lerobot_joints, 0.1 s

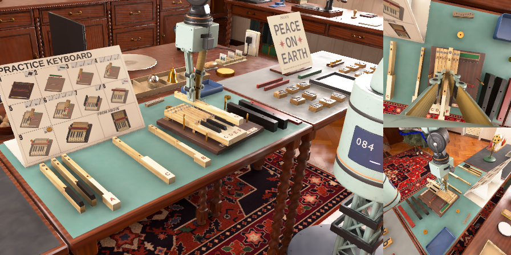R joints 54 36 123 2 20 30, 409 -514 129, 2 -1 -100, -100 -6 -2, 11. Torso joints 166. Base. Camera 1239 386 624, -60 -66 -45, -75 66 3
{"j1.pos": 54.1, "j2.pos": 36.5, "j3.pos": 122.5, "j4.pos": 2.4, "j5.pos": 20.0, "j6.pos": 30.4, "grip.pos": 6, "t1.pos": 166.3, "forward.pos": 0.0, "left.pos": 0.0, "turn_left.pos": 0.0}

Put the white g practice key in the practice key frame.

{"j1.pos": 56.5, "j2.pos": 36.6, "j3.pos": 124.7, "j4.pos": -0.1, "j5.pos": 18.5, "j6.pos": 30.4, "grip.pos": 0, "t1.pos": 166.3, "forward.pos": -0.1, "left.pos": 0.0, "turn_left.pos": 0.0}
